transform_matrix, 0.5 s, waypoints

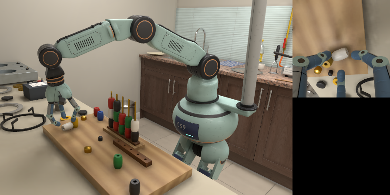R 587 -191 80, -16 -4 -99, 70 -71 -8, 48, tips 0 -32 147, 28 16 147, -28 16 147. Base. Camera 909 625 450, -64 -70 -31, -74 67 4
matrix: 0.695 0.702 -0.156 0.587 0.706 -0.707 -0.038 -0.191 -0.137 -0.083 -0.987 0.080; gripper: 0.048; thumb: 0.000 -0.032 0.147; index: 0.028 0.016 0.147; middle: -0.028 0.016 0.147
base: 0.000 0.000 0.000

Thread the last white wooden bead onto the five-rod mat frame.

matrix: 0.713 0.683 -0.157 0.582 0.688 -0.725 -0.034 -0.191 -0.137 -0.083 -0.987 0.050; thumb: 0.000 -0.032 0.146; index: 0.027 0.015 0.146
